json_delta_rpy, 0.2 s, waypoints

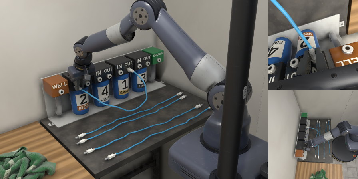R 707 187 972, 41 0 -91, 0 100 0, 14. Base. Camera -457 759 1557, 72 -54 -43, -62 -79 -4

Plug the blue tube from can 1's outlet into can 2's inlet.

{"arm": {"position": {"x": -1.8, "y": -0.3, "z": 0.9}, "rotation": {"roll": -0.1, "pitch": 0.1, "yaw": -0.5}, "grip": 0.27}, "base": {"forward": -0.1, "left": 0.0, "turn_left": 0.0}}
